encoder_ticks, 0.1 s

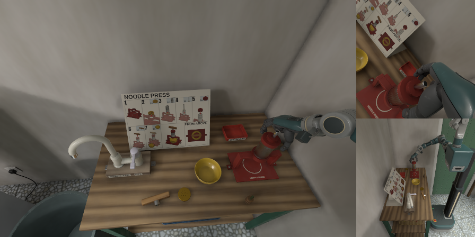R joints 49 93 -68 107 93 -36 -9, 454 -399 1030, -1 1 -100, 94 35 -1, 76, tips 15 1 124, 24 92 126, 6 92 125, -10 40 66, -22 39 59. Torso joints 823. Base. Camera 130 -12 1542, 66 -5 -75, -7 -100 0
2611,3110,1274,3270,3102,1644,1941,76,15,1,124,24,92,126,6,92,125,-10,40,66,-22,39,59,823,0,0,2048

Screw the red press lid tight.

2623,3075,1285,3186,3327,1555,1562,77,15,1,124,24,91,125,6,92,125,-10,40,66,-21,39,59,823,0,0,2048
